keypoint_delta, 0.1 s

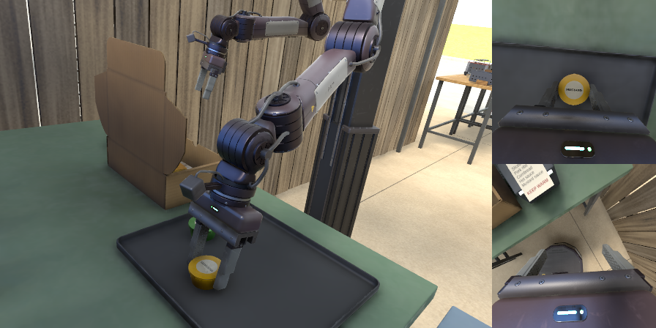R -114 257 1191, -24 97 -8, -32 0 95, 110. L -18 382 467, -18 97 -18, -70 0 72, 57. Base. Camera 408, 4 39 92, 99 -11 0

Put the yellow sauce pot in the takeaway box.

R500500500500500500500500500 L500501501504499495497499501 B500500500
